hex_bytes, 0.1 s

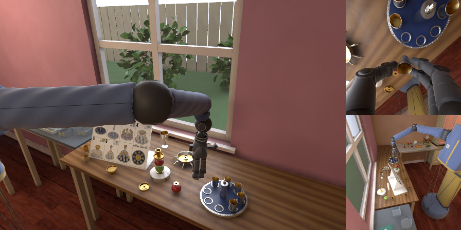R 89 750 885, -11 99 -3, 9 -2 -100, 27, tips 0 -25 176, 15 24 178, -15 25 178. Base. Camera 898, -2 44 90, 100 4 0

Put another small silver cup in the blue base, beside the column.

8E980E88980D7A7846EB2800800800800800800800800800800800800
